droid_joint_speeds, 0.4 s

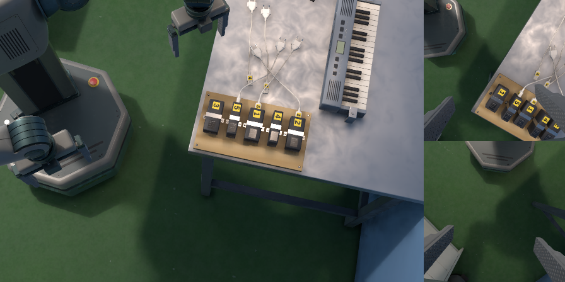R joints 119 13 -93 96 -62 91 -98, 522 25 1151, 0 0 -100, 0 100 0, 128. L joints 18 112 2 123 119 -94 31, 357 490 1132, 0 0 -100, 0 100 0, 128. Torso joints 671. Camera 965 172 2430, -25 16 -95, 47 88 2

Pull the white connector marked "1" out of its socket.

[0.00, 0.00, 0.00, 0.00, 0.00, 0.00, 0.00, 0.00, -0.03, 0.01, -0.11, -0.01, -0.07, 0.11, 0.32, 0.31, 0.000]
